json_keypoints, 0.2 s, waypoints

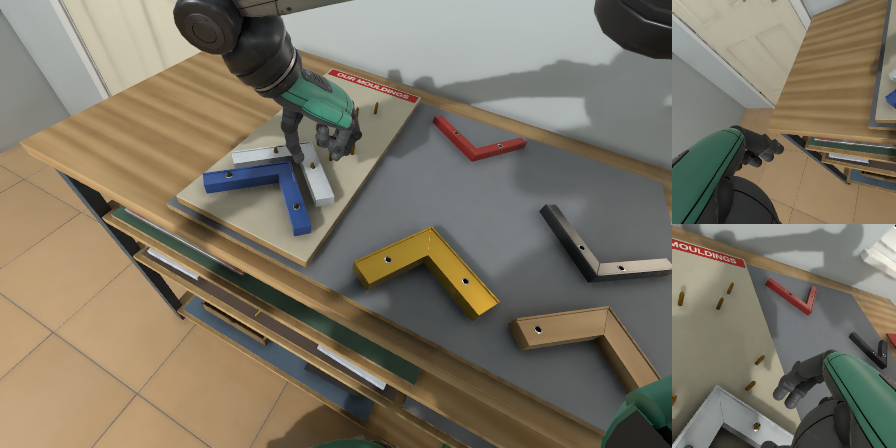R 544 -126 881, 4 1 -100, 4 -100 0, 39, tips 15 19 124, 24 73 126, 7 73 125, -10 42 59, -22 41 54. L 425 233 1020, 0 0 -100, -100 0 0, 96, tips 15 12 123, 21 -106 124, 4 -106 125, -12 -107 122, -28 -104 102. Base. Head -17 37. Camera 193 -25 1173, 58 -23 -78, -28 -96 8
{"right": {"points": [539.1, -126.5, 1000.6, 542.4, -96.4, 880.8, 545.0, -155.5, 880.6], "thumb": [14.8, 18.8, 124.3], "index": [23.9, 73.2, 126.0], "middle": [6.5, 72.6, 125.5], "ring": [-10.4, 41.7, 59.0], "little": [-22.2, 40.6, 53.9]}, "left": {"points": [425.5, 233.7, 1140.1, 367.2, 233.5, 1020.2, 483.2, 233.5, 1019.9], "thumb": [15.1, 12.0, 123.1], "index": [21.1, -105.7, 124.2], "middle": [4.0, -106.2, 125.3], "ring": [-12.5, -106.9, 121.5], "little": [-28.1, -104.4, 102.2]}, "base": [0.0, 0.0, 0.000], "head": [-0.299, 0.650]}

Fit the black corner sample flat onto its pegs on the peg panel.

{"right": {"points": [529.0, -147.3, 1005.4, 527.0, -117.9, 885.6, 539.4, -174.1, 885.4], "thumb": [14.9, 20.0, 124.3], "index": [23.8, 73.7, 125.9], "middle": [6.5, 73.0, 125.5], "ring": [-10.4, 40.6, 62.7], "little": [-21.1, 39.5, 57.1]}, "left": {"points": [425.3, 233.5, 1140.3, 367.0, 233.3, 1020.4, 483.0, 233.4, 1020.2]}, "head": [-0.298, 0.650]}
